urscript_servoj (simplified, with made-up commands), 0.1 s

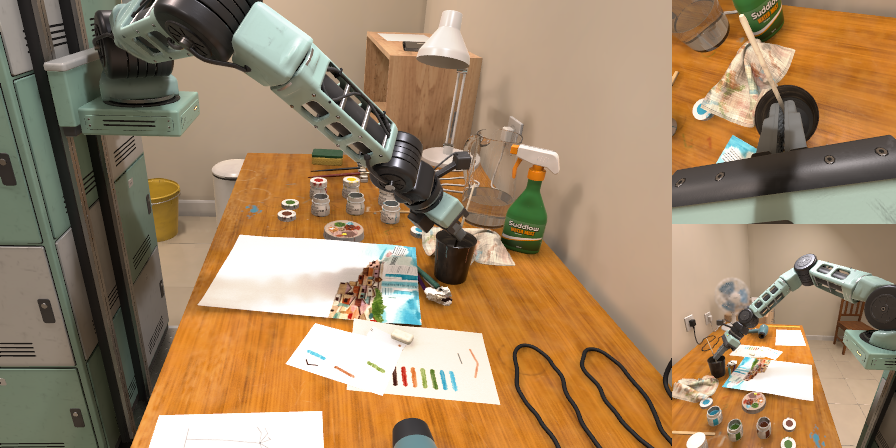R joints 61 73 48 94 -21 7 -57, 822 -303 99, 62 33 -71, 48 -88 0, 4. Torso joints 719. Camera 556 -1090 508, 5 89 -45, 100 -4 3
servoj([1.0652, 1.2826, 0.8412, 1.6484, -0.3658, 0.1277, -0.9889])
rq_move(246)
set_torso([0.719])

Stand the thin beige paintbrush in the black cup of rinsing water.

servoj([1.0675, 1.2804, 0.8416, 1.6524, -0.3657, 0.1267, -0.9888])
rq_move(199)
